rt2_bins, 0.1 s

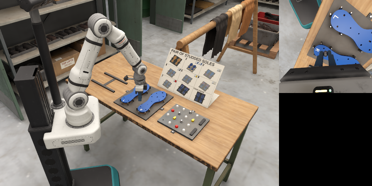R 438 135 85, 1 -1 -100, 25 97 0, 15. Base. Camera 228 -1059 1022, 14 79 -59, 99 -17 0

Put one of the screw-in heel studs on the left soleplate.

0 114 145 129 128 127 156 255 128 128 128
